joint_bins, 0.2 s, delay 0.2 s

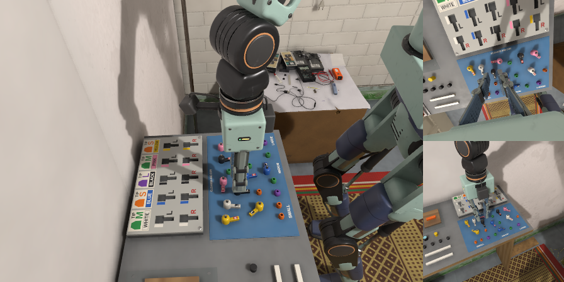R joints -30 38 4 108 -4 35 27, 426 259 55, 0 -1 -100, 17 -99 0, 23. Torso joints 408. Base. Camera 416 611 514, 11 -69 -72, -99 -13 -4

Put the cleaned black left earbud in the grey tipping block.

128 128 128 128 128 128 128 42 128 128 128 128
